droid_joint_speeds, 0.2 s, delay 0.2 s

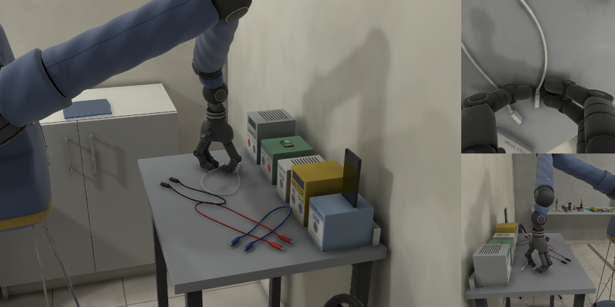R joints 116 8 -127 108 -50 13 60, 686 72 2, 4 3 -100, -61 79 0, 20, tips 0 -22 158, 15 20 159, -15 20 160. Torso joints 574. Camera 181 -1455 778, 31 86 -41, 94 -34 0

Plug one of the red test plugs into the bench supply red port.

[0.00, 0.00, 0.00, 0.00, 0.00, 0.00, 0.00, 0.93, 0.000, 0.014, -0.002, 0.000, -0.020, -0.005, 0.000, -0.013, 0.000, 0.000]
